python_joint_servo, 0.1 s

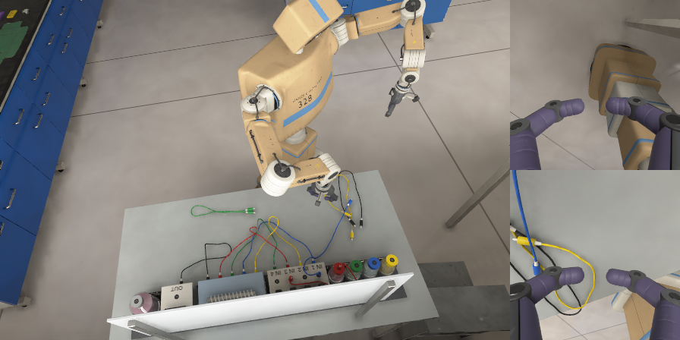R joints 89 41 -111 113 -63 -5 -36, 323 -241 94, -4 14 -99, -96 -26 0, 22, tips 0 -19 130, 0 19 130. L joints 113 39 -126 111 -65 16 -98, 336 293 172, -13 -3 -99, 24 -97 0, 21, tips 0 19 130, 0 -19 131. Torso joints 570. Base. Camera 604 -863 1312, -41 38 -83, 77 63 -9
right.servo_j([1.561, 0.723, -1.943, 1.975, -1.102, -0.080, -0.627])
right.gripper.move(0.022)
right.move_thumb(0.000, -0.019, 0.130)
right.move_index(0.000, 0.019, 0.130)
left.servo_j([1.966, 0.685, -2.206, 1.936, -1.129, 0.277, -1.715])
left.gripper.move(0.021)
left.move_thumb(0.000, 0.019, 0.130)
left.move_index(0.000, -0.019, 0.131)
torso.move(0.570)
base.move(0.000, 0.000, 0.000)

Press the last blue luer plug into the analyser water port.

right.servo_j([1.561, 0.712, -1.942, 1.961, -1.104, -0.074, -0.628])
right.move_index(0.000, 0.020, 0.130)
left.servo_j([1.962, 0.684, -2.211, 1.919, -1.127, 0.282, -1.730])
left.gripper.move(0.022)
left.move_thumb(0.000, 0.020, 0.130)
base.move(0.017, 0.019, -0.001)
